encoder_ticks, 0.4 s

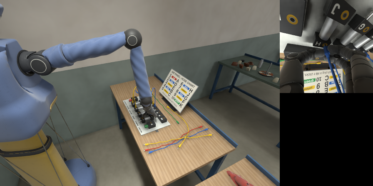R joints -4 106 -93 100 36 -9 50, 191 -945 917, 47 -24 -85, 72 66 21, 2, tips 0 -16 159, 15 13 161, -15 4 158. Torso joints 923. Base. Camera -796 -773 1847, 82 -6 -57, -8 -100 -2
2002,3251,986,3185,2454,1943,2616,2,0,-16,159,15,13,161,-15,4,158,923,0,0,2048

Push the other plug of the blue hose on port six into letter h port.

2003,3245,987,3180,2453,1942,2616,0,0,-5,153,15,-1,154,-15,3,158,922,0,0,2048
